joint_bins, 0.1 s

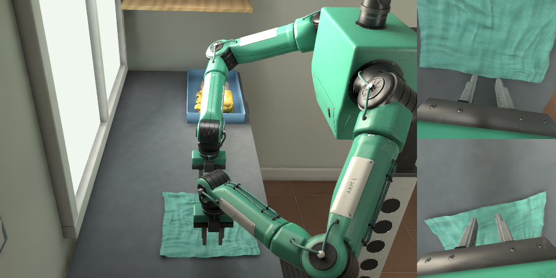R joints 66 21 -102 99 -116 75 -6, 474 -27 843, -1 -1 -100, -100 1 1, 35. L joints 36 47 -63 110 53 -86 -35, 470 240 844, -1 0 -100, -100 0 1, 35. Torso joints 757. Base. Camera 542 1113 1782, -5 -83 -55, -100 3 3

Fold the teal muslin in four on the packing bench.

126 126 127 124 126 125 127 81 126 127 127 124 126 132 127 81 128 128 128 128
